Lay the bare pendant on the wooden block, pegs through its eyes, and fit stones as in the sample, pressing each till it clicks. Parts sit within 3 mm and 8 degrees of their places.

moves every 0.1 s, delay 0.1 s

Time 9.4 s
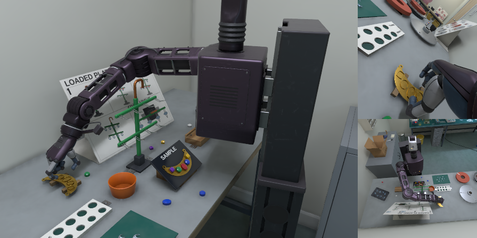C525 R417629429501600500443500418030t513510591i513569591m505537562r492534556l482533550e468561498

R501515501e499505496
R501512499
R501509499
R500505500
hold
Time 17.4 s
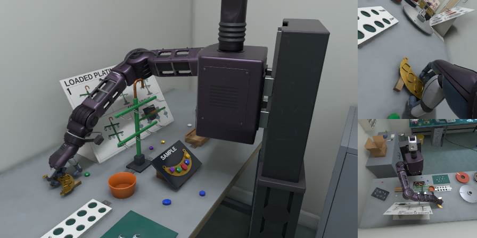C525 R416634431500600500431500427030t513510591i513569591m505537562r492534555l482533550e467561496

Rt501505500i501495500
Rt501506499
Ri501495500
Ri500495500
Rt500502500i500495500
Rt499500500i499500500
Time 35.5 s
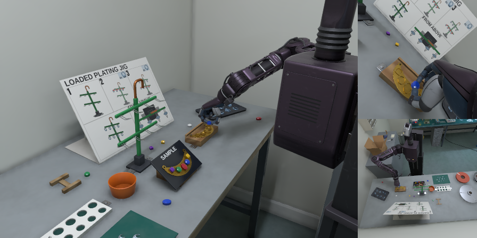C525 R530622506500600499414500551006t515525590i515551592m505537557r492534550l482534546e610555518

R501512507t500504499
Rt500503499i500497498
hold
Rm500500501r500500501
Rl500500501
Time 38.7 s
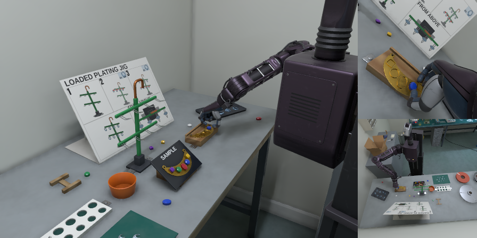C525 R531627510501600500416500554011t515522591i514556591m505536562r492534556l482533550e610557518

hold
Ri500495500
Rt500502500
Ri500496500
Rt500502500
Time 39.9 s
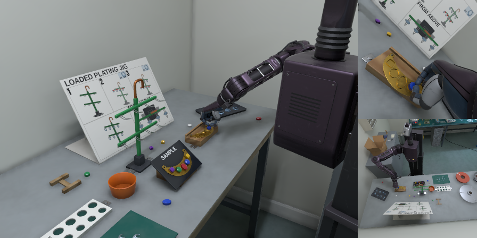C525 R531628510501600500416500554000t515532589i516545590m505536562r492534555l482533550e610558518

R500510498i499503502
R500511498t500499502i499503503
R500510499t500498502i499504503
Rt500499501i499501502r500500499
Rt501502500i500498501m500500498r500500498l500500499
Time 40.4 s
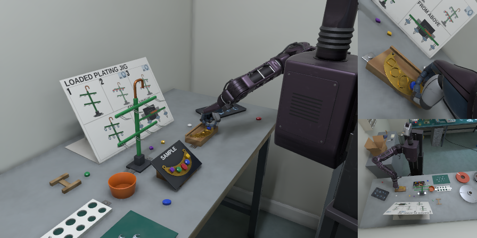C525 R531628510499600500416499554000t514533588i516545589m505536562r492534556l482533550e610559518

Rt501505498i501496499m500500497r500500497l500500498
R502504500500498499500t502508497i501494498
R506494502500496499500t501506498m500500497r500500498l501500498
R513484508500490499500t501505499i500496500m500500497r500500498l501500498
R522474515500483499500t501504499r500500498
R531471520500477499500t501502499i500499500
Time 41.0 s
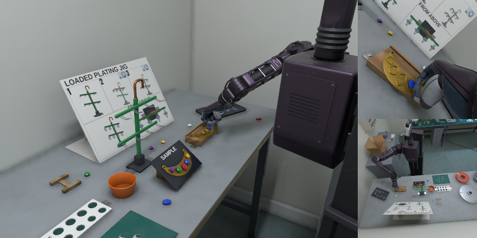C525 R534625512500600500411500546000t515534589i516543589m506536558r492534552l483533547e617554518

R536473523500473500500t500495501i499507501m500500502r500500501l500500501
R539477525500472500500t499486502i498517502m500500502l500500503e545482488
R541480526500473500500t499483503i498519502e545496486
R544484525500474500500t499486501m500500502r500500502e540507486
R548489524499475500500t499492500i499506500m500500504l500500501e536513486
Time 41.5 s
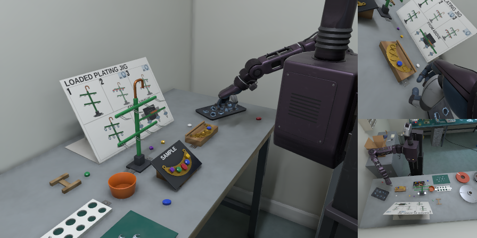C525 R552614524501600501400500506015t514521591i514560592m506536559r492534553l483533549e638549512

R550495524499475500500l500500501
R550503525499475500500r500500502
R548511527500475499500
R544519529500476499500
R539524529500477499500
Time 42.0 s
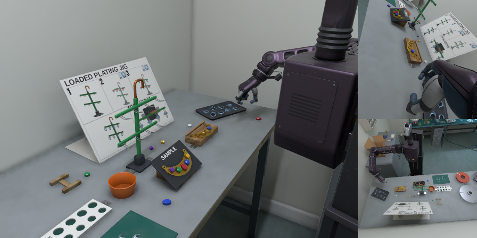C525 R575614536500600501406500466021t513516591i513563592m506536563r492534556l482533550e647554509

R533528527500479499500
R525527522500483499500
R516525514500488499500e479508509
R508519507
hold
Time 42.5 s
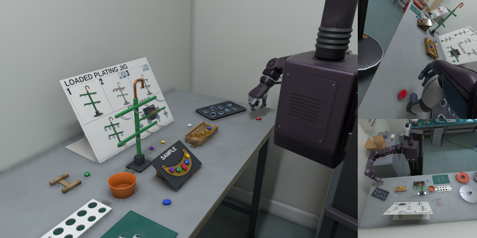C525 R588627547499600500419499441021t513516591i513563592m506536563r492534556l482533550e638558513

R500503499501499499500
R500500499
hold
hold
R500501499499507500500
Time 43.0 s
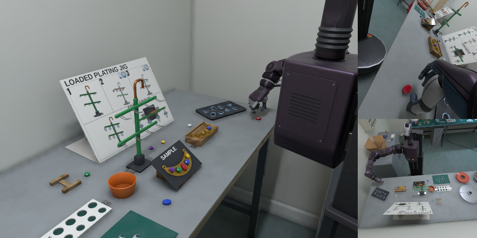C525 R588629548500600501420501440021t513516591i513563592m506536563r492534556l482533550e637559513

R500503498499514500500
R501505498500519500500
R501506498501519500500
R501507499500519500500
R501509499500518500500
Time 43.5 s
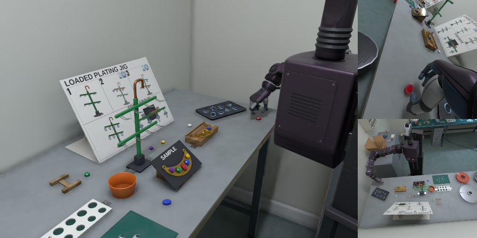C525 R589631548501600500408500461021t513516591i513563592m506536563r492534556l482533550e643559510

R500511499500512501500
R500513498
R499511499
R499508499
hold
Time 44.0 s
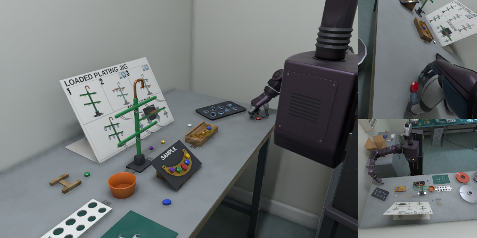C525 R589636548500600499404500474021t513516591i513563592m506536563r492534556l482533550e644561510

hold
hold
Rt501505500i500495500
Ri501495500
Ri501495500
Ri501495500
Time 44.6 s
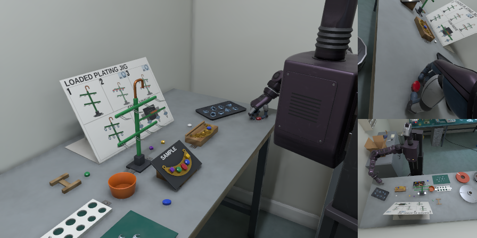C525 R589637548500600500404500474016t514519591i514559591m506536563r492534556l482533550e644561510

Rt500501500i500495500
Rt500498500i500495500
Rt500499499i500499499
Rt500503499i500498499m500500498r500500498l500500499
Rm500500497l500500498
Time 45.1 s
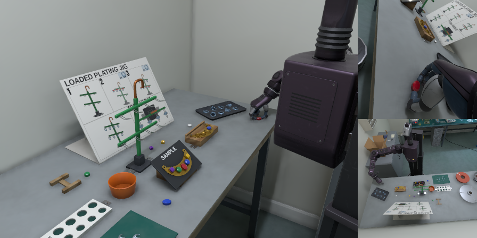C525 R589637548500600500404500474014t514519591i515555591m506536563r492534556l482533550e644561510

Rt501505499i501497499r500500497
Ri501496499m500500497l501500498
Rt500502499i500497499m500500497r500500498l500500498
Rr499500498
R499498499i500497499l500501499
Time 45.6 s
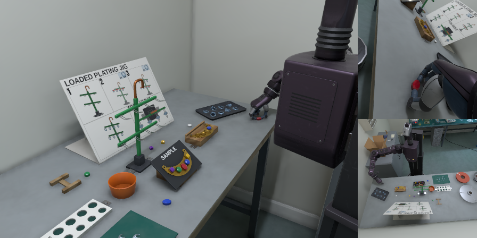C525 R589637548500600500404500474011t514522590i515555591m506537558r492534552l482533547e644561510

R498491497500501499500r500501499l500501499
R495482494500502499500
R488472486501505500500
R481467478500509500500
R472464469500512500500
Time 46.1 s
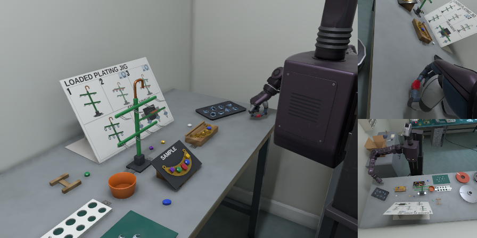C525 R586630544500600500402500478011t514522590i514555592m506536557r492534551l482534546e649557507

R465464465500514500500
R459468462500516501500i501496499
R455474462500517501500t500502499r499500499
R450482463499516501500i501495498m500501499r499501499l500500499
R447489465499516500500t500503499m500501498r500501498e468485517
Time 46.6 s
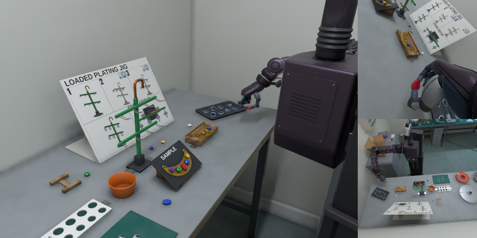C525 R568615528500600501400500502011t514522590i515555592m506536557r492534551l482534546e650554507

R444495467499516500500e456484522
R445500468500517500500m500500498l500501499e450490521
R446507468500519500500r500500499e443502519
R448513469500522501500e438510516
R453518471500523501500
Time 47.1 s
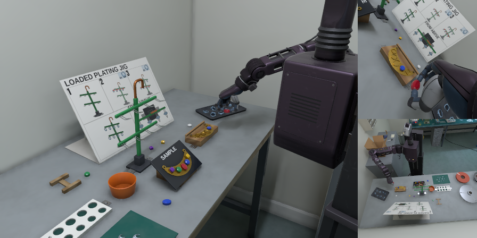C525 R543615513501600500404501530011t514522591i515555591m506537555r492535549l482535544e624551517

R460523474500521502500
R473526482500516501500
R486523490500509501500
R495515496500504500500
Rt500501499i501496498
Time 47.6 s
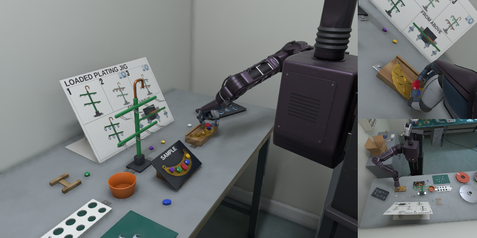C525 R528625504500600500415500553011t514522591i515555591m506537554r492535548l482535544e607560518

Ri500497499m500500501r500500501l501499501
Rm500500502
Rr500500502
R501501499l500500501
R501504499501501500500
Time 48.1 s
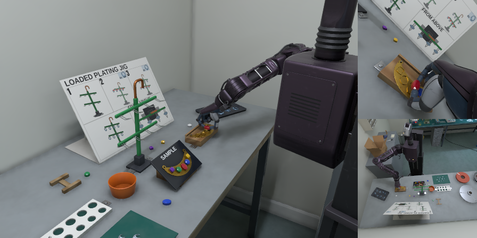C525 R528626504500600500416500553011t514522590i514555592m506537556r492535550l482534545e607560518

R501506500
R500506500
R500505499500501500500
R500504499
Rt499500500i500498499
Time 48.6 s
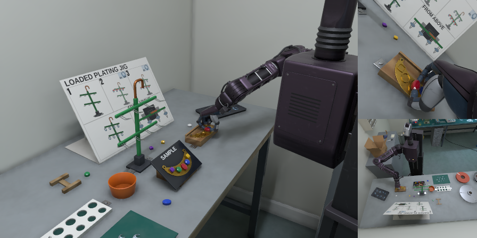C525 R529629504500600500416500555011t514522590i514555592m506537556r492535551l482534546e606562518

R500501499t500501500i500499500
Rt500498500i500502500
Rt500495501i500505500
hold
Rt500498500
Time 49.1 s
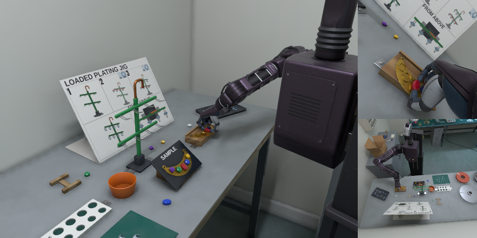C525 R529629504500600500416500555016t514519591i515557591m506537556r492535551l482534546e606562518

Ri499502500m500500502r500500501l500500501
Rt500501499m500499504r500499503
Rm500500504r500498503l500500501
Rm500500504r500499503l500500501
Rl500500501
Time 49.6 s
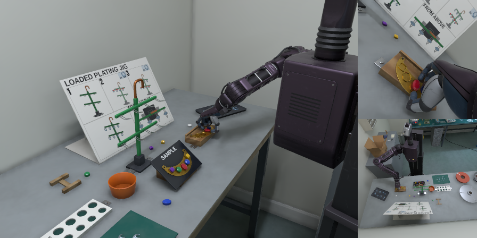C525 R529630504500600500416500555018t514518591i514560591m506537561r492534554l482534547e606562518

Rr500500502l500500501
Rl501499503
R499498499
R500494499
R501490498
R501492498
hold
